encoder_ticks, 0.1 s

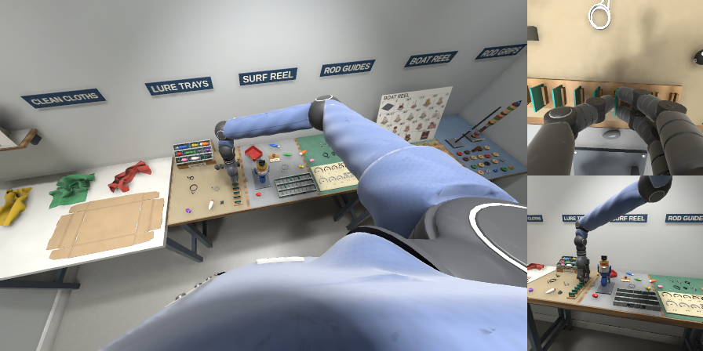R joints 69 18 -100 83 -71 -17 158, 727 1 36, -1 0 -100, 100 -7 -1, 1, tips 0 -12 177, 15 12 178, -15 12 179. Torso joints 916. Head -15 56. Camera 127 -23 937, 53 -14 -83, -26 -97 0
2836,2251,905,2991,1241,1851,3847,1,0,-12,177,15,12,178,-15,12,179,916,1877,2686

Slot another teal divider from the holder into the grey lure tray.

2841,2254,910,3001,1231,1852,3855,0,0,-11,177,15,11,178,-15,9,178,916,1878,2686
